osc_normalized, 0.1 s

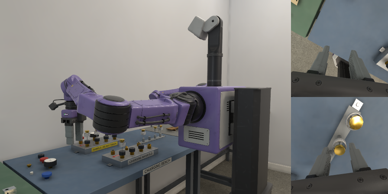R 619 -308 101, 0 0 -100, -78 -63 0, 43. L 421 456 182, 0 -1 -100, 38 -92 1, 45. Base. Camera -340 908 405, 65 -75 -6, -76 -65 0

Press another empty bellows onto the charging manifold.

[-0.001, -0.001, -0.004, 0.000, 0.000, 0.000, 0.08, 0.000, 0.000, 0.000, 0.000, 0.000, 0.000, 0.03, 0.000, 0.000, 0.000]
